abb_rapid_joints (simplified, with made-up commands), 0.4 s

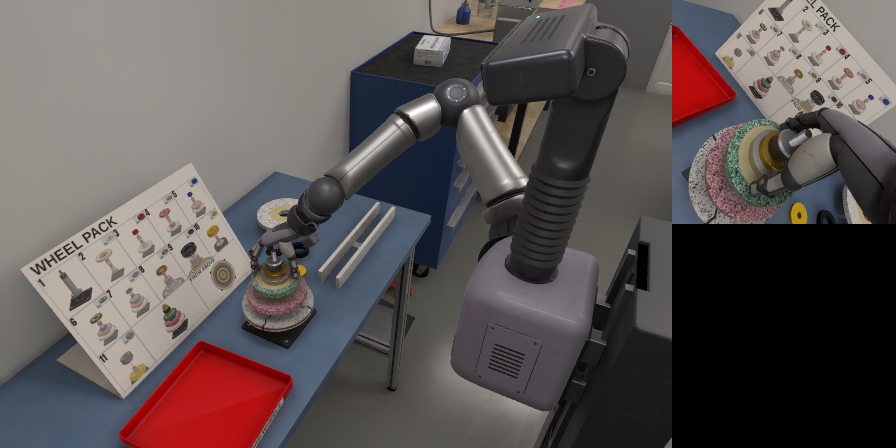R joints 136 32 39 114 -98 -29 74, 511 -32 147, -4 17 -99, 97 23 0, 71, tips 13 -2 105, 20 81 106, 5 81 106, -9 34 55. Torso joints 726. Base. Camera 49 566 806, 38 -71 -59, -88 -47 0
MoveAbsJ [135.6,32.1,38.9,113.6,-97.8,-29.3,74.1], v10, fine, tool0;
g_MoveTo 70.9;
Set_thumb [12.7,-2.5,104.9];
Set_index [19.9,81.1,105.6];
Set_middle [5.0,80.9,105.6];
Set_ring [-8.8,34.3,54.8];
Set_torso [725.7];
Set_base [0.0,0.0,0.0];

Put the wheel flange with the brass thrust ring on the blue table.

MoveAbsJ [135.3,31.8,38.9,113.4,-98.0,-29.1,74.3], v10, fine, tool0;
g_MoveTo 62.7;
Set_thumb [12.7,4.6,104.9];
Set_index [19.9,74.1,105.6];
Set_middle [5.4,72.6,105.3];
Set_ring [-8.8,34.2,54.9];
Set_base [0.1,0.0,0.0];
